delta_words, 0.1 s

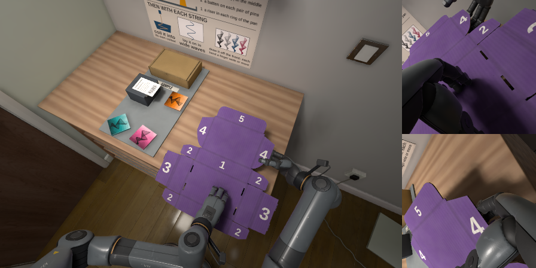R 211 667 239, -92 6 38, 30 74 60, 80, tips 16 -2 123, 28 94 125, 6 95 125, -17 95 121. L 39 759 74, 10 97 20, -44 23 -87, 91, tips 17 7 124, 28 -100 125, 6 -100 125, -17 -100 121. Base. Camera 1636, -3 89 45, 100 3 0

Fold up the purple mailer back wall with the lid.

R right 0t500500500i500501500m500500500r500500500 L right 1 up 3 away 1 tipnear 6 tipleft 3 open 1t500500500i500500500r500500500 B500500500
